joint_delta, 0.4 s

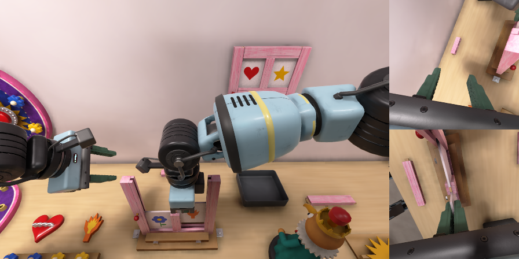R joints 127 9 -106 103 -80 74 0, 409 22 942, 0 -1 -100, 100 1 0, 3. L joints 134 67 -109 134 -111 52 -11, 472 208 1022, 54 -36 -76, -84 -17 -52, 50. Torso joints 431. Base. Camera 187 -1 1354, 79 -1 -61, -1 -100 0

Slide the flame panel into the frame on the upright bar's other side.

R464492472495458471510497 B500500500
